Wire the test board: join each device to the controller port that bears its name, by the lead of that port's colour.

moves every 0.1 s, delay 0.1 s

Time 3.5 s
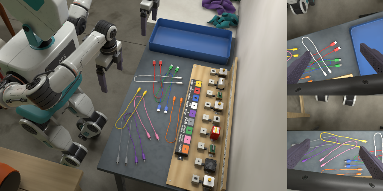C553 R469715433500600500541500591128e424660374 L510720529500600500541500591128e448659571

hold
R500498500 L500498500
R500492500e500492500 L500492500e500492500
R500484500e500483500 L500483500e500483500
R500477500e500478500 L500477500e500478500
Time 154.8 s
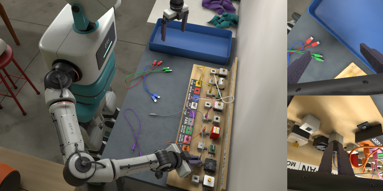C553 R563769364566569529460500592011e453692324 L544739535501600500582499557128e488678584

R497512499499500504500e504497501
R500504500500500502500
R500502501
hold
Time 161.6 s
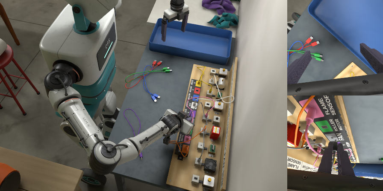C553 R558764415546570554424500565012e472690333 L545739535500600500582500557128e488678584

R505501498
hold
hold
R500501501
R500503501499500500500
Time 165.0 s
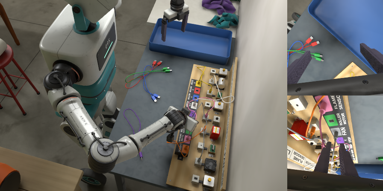C553 R556753409538578549421500561021e471685332 L545739535500600500582500557128e488678584

R456478475471479517500e513459513
R448493469467478517500
R447499467463478515500
R449501467462477512500
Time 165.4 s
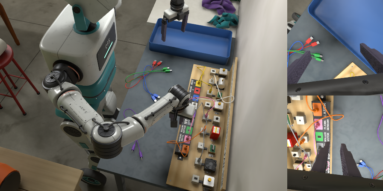C553 R536744398507599515406501534028e476667337 L545739535500600500582500557128e488679584

R450505468461477509500e518475526
R451512469462478505500e520481529
R457525472464480502500e527496534
R463537476468482499500e534514542
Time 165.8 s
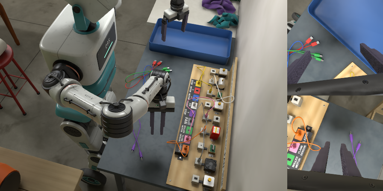C553 R514748384501591459400501500028e483657347 L545739535500600500582500557128e488678584

R470543481474485498500
R475541485481488498500
R482531489490494499500
R488520493
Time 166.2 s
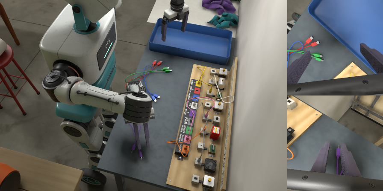C553 R501767376516570431402500478028e498671366 L545739535500600500582500557128e488678584

R494510497
hold
hold
R500504499501499500491
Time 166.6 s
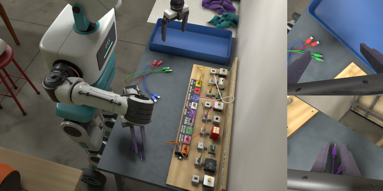C553 R500770375515570431402500478028e498673366 L545739535500600500582500557128e488678584

R499508499
R499510499
R500510500
R500513500
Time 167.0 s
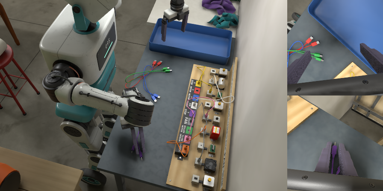C553 R499774374516571431403500477019e498676366 L545739535500600500582500557128e488678584

R500515500
R500511500
R500505500500500500481
hold
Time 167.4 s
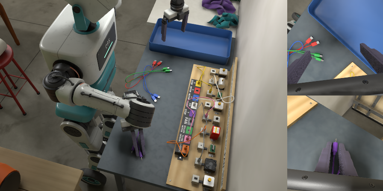C553 R499778374516571431403500478012e499679367 L545739535500600500582500557128e488678584

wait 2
R501501500
R505495501502500500500
R510486502504502501500
R517473503509506502500
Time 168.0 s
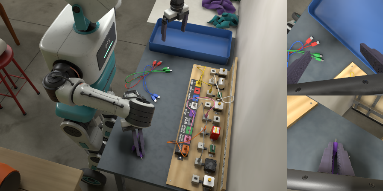C553 R500777375516571432403500478011e499678366 L545739535500600500582500557128e488678584

R523461505515510503500
R528454506522513503500
R532452506527516502500e457467453
R537456506531518499500e457482458
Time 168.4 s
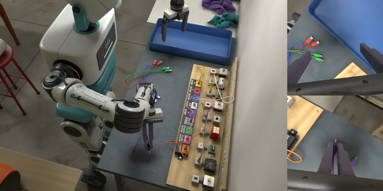C553 R510761377504586448400500492011e488663351 L545739535500600500582500557128e488678584

R542463507533519497500e463498465
R547475507534520495500e473512473
R552485507535521492500e478521477
R555493508535522488500e481527480
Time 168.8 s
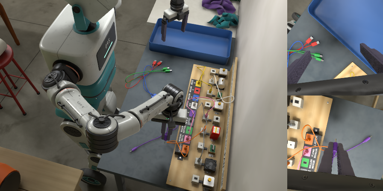C553 R531744380501600503403500526011e470663334 L545739535500600500582500557128e488678584

R557499509535523484500e484533483
R557508509532522482500e487536487
R553520508528520482500e491539491
R534539506520515486500
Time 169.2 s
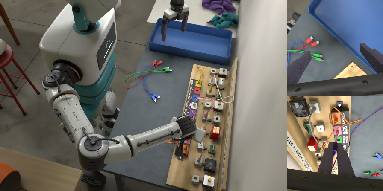C553 R554743383527586543415500553011e466674329 L545739535500600500582500557128e488678584

R515553503511509491500
R510545500505504495500
R512529500
R511515500
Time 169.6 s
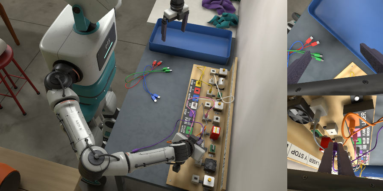C553 R565761383547570554425500566011e464690329 L545739535500600500582500557128e488679584

R506506500
R502502501
hold
hold
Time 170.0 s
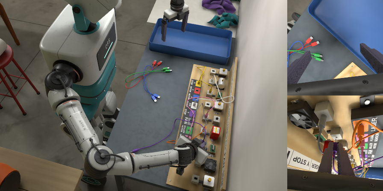C553 R569764383547570554425500566011e467693331 L545739535500600500582500557128e488679584

hold
hold
hold
R500501500
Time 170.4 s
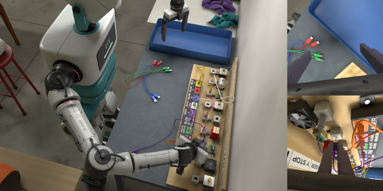C553 R569765383547570553425500566011e467693331 L545739535500600500582500557128e488679584

R500503500500500501500
R500505500
R500506500
R499507499499501500500
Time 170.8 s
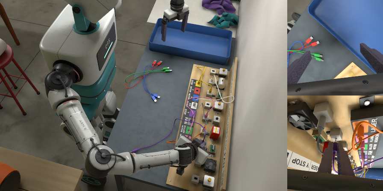C553 R569766383546571554424500566011e468694332 L545739535500600500582500557128e488679584

R499508499
R499507499499500501500
hold
hold
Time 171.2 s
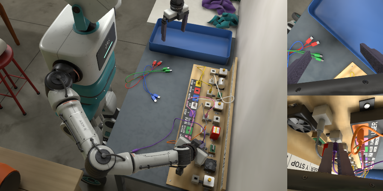C553 R568767383547571553425500566011e468695332 L544739535500600500582500557128e488679584

hold
R499507498
R498511498499500501500e503500502
R497515497498500502500
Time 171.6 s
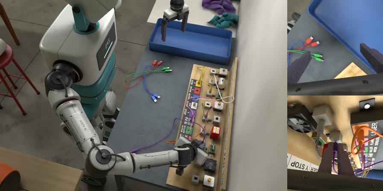C553 R569768383547571553425500566011e468695332 L544739535500600500582500557128e488679584

R496519496
R496521495497500503500
R495520495497500504500
R495520495
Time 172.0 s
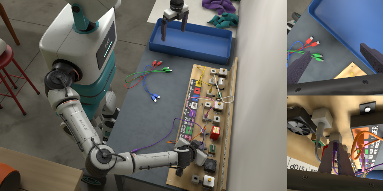C553 R568769383547570553425501566011e468696332 L544739535500600500582500557128e488678584

R495521494
hold
R495519495
R498511497498500503500
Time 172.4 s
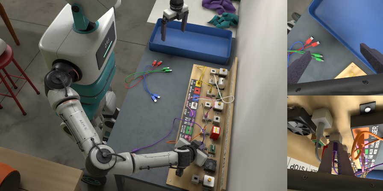C553 R568769383547570554425500566011e468696332 L544739536500600500582499557128e488678584

R500503500499500501500
R500502500
R500501500
hold
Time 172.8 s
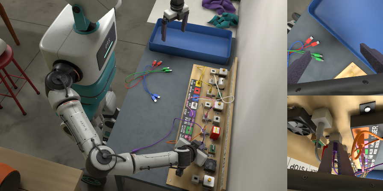C553 R568769383547570553425500566011e468696332 L545739535500600500582500557128e488678584

hold
R500501500500500500510
hold
hold
hold
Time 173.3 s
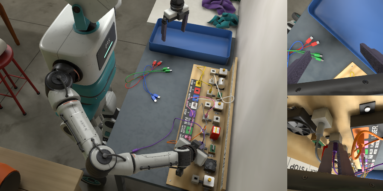C553 R568769383547571553425500566017e468695332 L545739535500600500582500557128e488678584

hold
hold
R499497498
R496490495
R494478493498501501500
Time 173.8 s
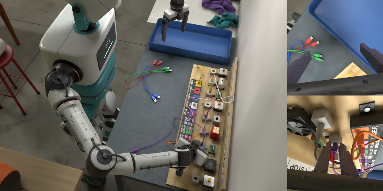C553 R568769383546571553425500566021e468695332 L545739535500600500582500557128e488678584

R493463491496502504500e494468491
R488455494492504509540
R479453498486507515540
R466464501480509521540
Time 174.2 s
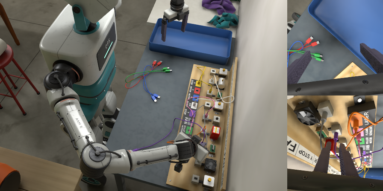C553 R564754380544577547427500568021e465682329 L545739535500600500582500557128e488678584

R451482501477512526540e516450517
R442496500476514529530e522459524
R439500499476514532500e529469531
R438501500478514535500e534480536
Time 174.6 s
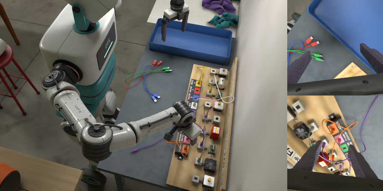C553 R545744380516598512441500581070e471661335 L545739535500600500582500557128e488678584

R438500501480514536500e535491538
R438505501482513536500e532504534
R437513501485513535500e528517527
R441520502489511530500e521525518
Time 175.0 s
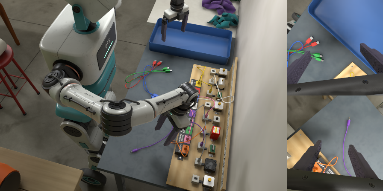C553 R518745380465592484460500591070e485656349 L545739535500600500582500557128e488678584

R450525502492508523500e513527509
R462523501495505515500e508523504
R476517501
R487510501500501501500
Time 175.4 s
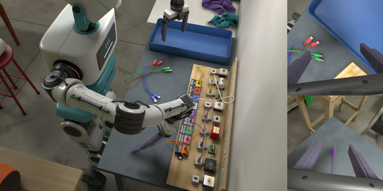C553 R496755380432571480472500596070e491667354 L545739535500600500582500557128e488678584

hold
R499501500
hold
hold
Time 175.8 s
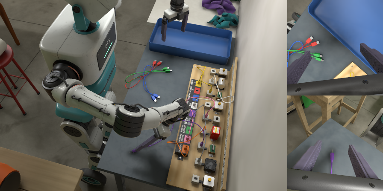C553 R492757381432570481473500596070e491668353 L545739535500600500582500557128e488678584

R500510499501497500460
R500521499501494500460
R500526500500494500460
R501525500500496499500
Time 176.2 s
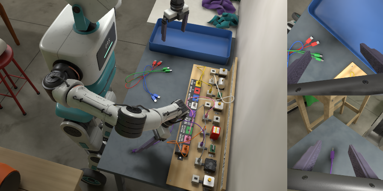C553 R492765380433570477467500594070e493673355 L545739535500600500582500557128e488678584

R500525500500497499500e502522501
R500524500500498499468
R500521500
R501517500500500500488
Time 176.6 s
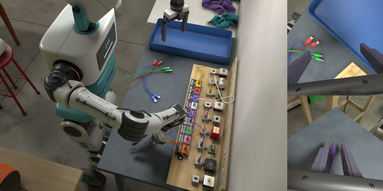C553 R492774380434571474464500593030e493680356 L545739535500600500582500557128e488678584

R500511500
R500506500500500500482
hold
hold
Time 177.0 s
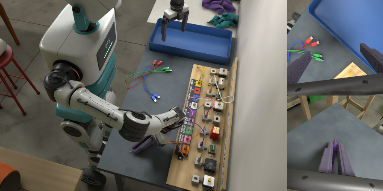C553 R492778380433570474464500593011e494684357 L545739535500600500582500557128e488678584

hold
R501500500
R505496502501500498500
R510488506501501497500
R518474512503502492500
R526463517505504486500e491465487
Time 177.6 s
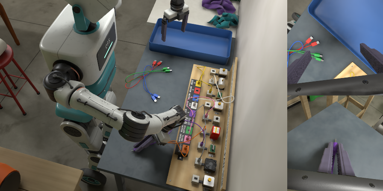C553 R495774382436573476465500594012e493679356 L545739535500600500582500557128e488678584

R531456520507506479500e484457481
R535454523509507474500e477457477
R540460527509508469500e475463479
R545469530509509465500e477470484
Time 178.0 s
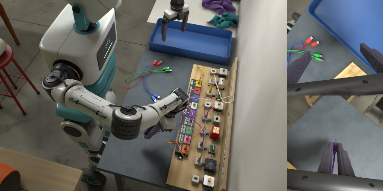C553 R508757390460591488472500596012e487665349 L545739535500600500582500557128e488678584

R548481533508509462500e482479489
R550490535507510460500
R550496535505509461500
R548498535504508464500
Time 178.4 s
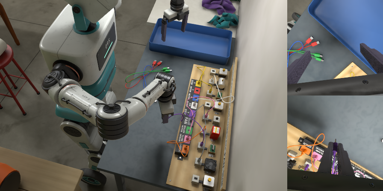C553 R532747406523597501489502599012e481654347 L545739535500600500582500557128e488679584

R548504537503508467500
R549513537502507469500
R537531528501505477500
R521547515501503487500e522551524
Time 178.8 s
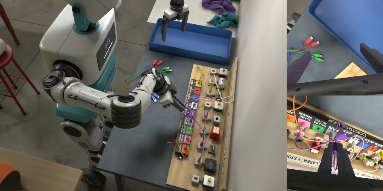C553 R550749421562579500499501600012e491660357 L545739535500600500582500557128e488678584

R518539507500501494500e513535517
R523519505e507515512
R519507503
R511503502
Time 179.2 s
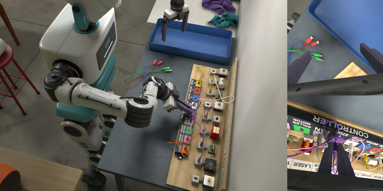C553 R561763426571570499502500600012e498675366 L545739535500600500582499557128e488678584

hold
hold
hold
hold
R500496499
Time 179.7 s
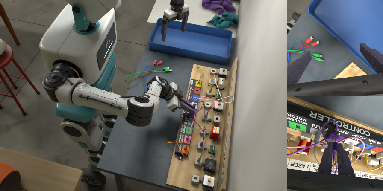C553 R563764426571571498502500600012e499676367 L545739535500600500582500557128e488678584

R500491499
R500489500
R501490500
R505494499
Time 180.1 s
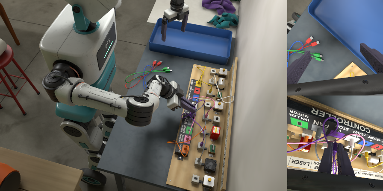C553 R563760426571571498502500600012e498673366 L545739535500600500582500557128e488678584

R509498499
R510503499
R507508499e502504504
R503511499e502506504
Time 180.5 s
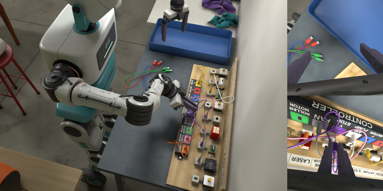C553 R566760426571571498502500600012e498673366 L545739535500600500582500557128e488678584

R499512501e501508501
R495508501e500505499
R491503501e500500500
R486501502
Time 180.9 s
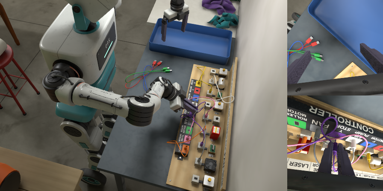C553 R566764426571571499502500600012e499676367 L545739535500600500582500557128e488678584

R483500503
R485500502
R488500501
R492500501
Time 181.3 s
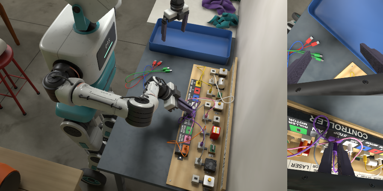C553 R560764427571571498502500600012e499676366 L545739535500600500582500557128e488678584

hold
R503500500
R508500499
R511500499
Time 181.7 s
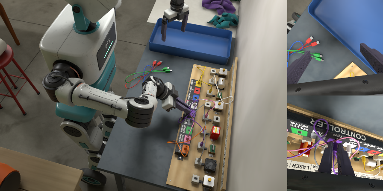C553 R558764427571571498502500600012e498676366 L545739535500600500582500557128e488678584

R511500499e501497503
R509500499
R507499498
hold
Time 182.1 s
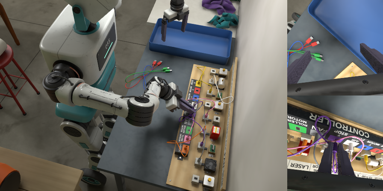C553 R563764426571571498502500600012e499676367 L545739535500600500582500557128e488679584

hold
hold
hold
R499500501501500500500
R499503501
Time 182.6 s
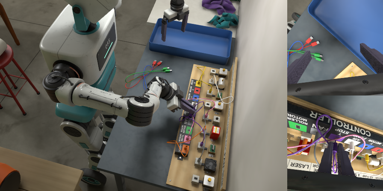C553 R564764426571571498502500600012e499676367 L545739535500600500582500557128e488679584

R499507501
R498510500500500501500
R497512500
R496515500500500502500
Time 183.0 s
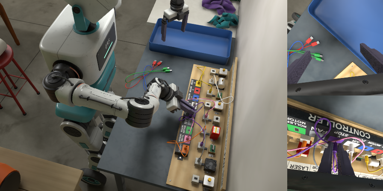C553 R563766426571570499502500600012e499677366 L544739535500600500582500557128e488679584

R495516500500500503500
R494520500500500505500
R493522500e502505505
Re501504503
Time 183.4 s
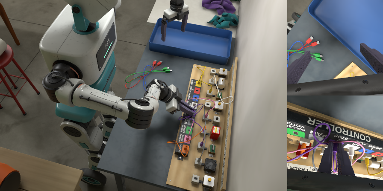C553 R563768426572570498502500600012e499680367 L544739535500600500582499557128e488679584

R493518500
R496511500501499505500
R500503500501499503500
R500501500500500502500
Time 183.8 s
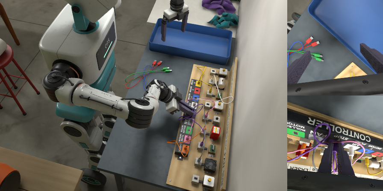C553 R563768426571570499502500600012e499679367 L544739535500600500582500557128e488678584

hold
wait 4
R500501500500500500510
hold
hold
